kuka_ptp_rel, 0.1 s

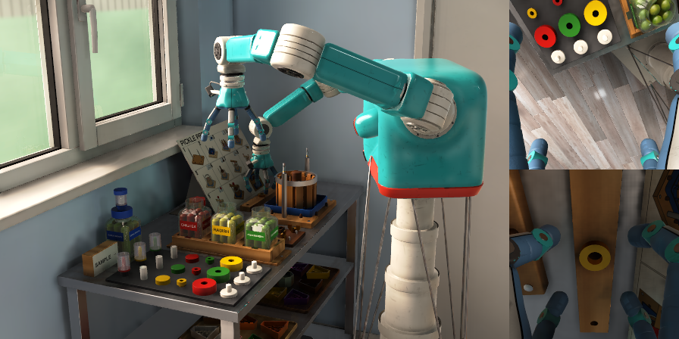R joints 52 75 -80 82 90 -58 88, 434 -506 50, -1 -1 -100, 35 -94 1, 71, tips 0 -42 123, 42 0 123, 0 42 123, -42 0 123. L joints 111 43 -90 86 -65 84 -27, 479 104 369, 0 0 -100, 0 -100 0, 126, tips 0 73 123, 73 0 123, 0 -73 123, -73 0 123. Torso joints 444. Base. Camera 346 1711 732, 5 -96 -27, -100 -5 -1

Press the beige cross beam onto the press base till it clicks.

R: PTP_REL {A1 -0.60, A2 -1.04, A3 -0.07, A4 -1.23, A5 -0.24, A6 0.65, A7 -0.29}
R: GRIP(71.7)
